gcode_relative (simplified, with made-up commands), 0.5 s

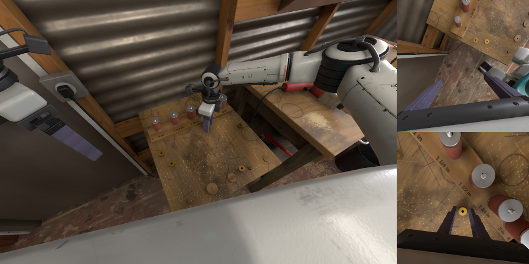R 511 -141 773, -1 0 -100, 82 -57 -1, 39. L 370 250 989, 0 0 -100, -64 -77 0, 128. Base. Head -12 55. Camera 141 -15 1276, 56 -12 -82, -21 -98 0

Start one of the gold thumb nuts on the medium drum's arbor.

T1 G91 G1 X-0.6 Y0.3 Z-7.0 A0.0 B0.0 C0.0 S13.9
